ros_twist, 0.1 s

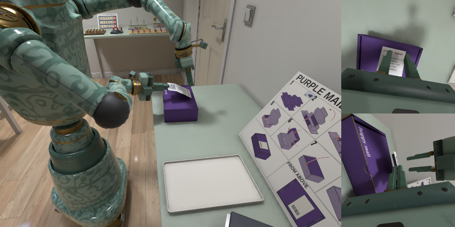R 479 -10 130, 95 27 -18, 19 1 98, 0. L 583 -17 153, 23 0 -97, -3 -100 0, 30. Base. Camera 432 -745 505, 7 81 -58, 100 -9 -1

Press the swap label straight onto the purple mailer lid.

right_twist: {linear: {x: 0.000, y: 0.000, z: 0.000}, angular: {x: 0.00, y: 0.00, z: 0.00}}
right_gripper: {position: 0.000}
left_twist: {linear: {x: 0.000, y: 0.000, z: 0.000}, angular: {x: 0.00, y: 0.00, z: 0.00}}
left_gripper: {position: 0.030}
cmd_vel: {linear: {x: 0.000, y: 0.000}, angular: {z: 0.00}}
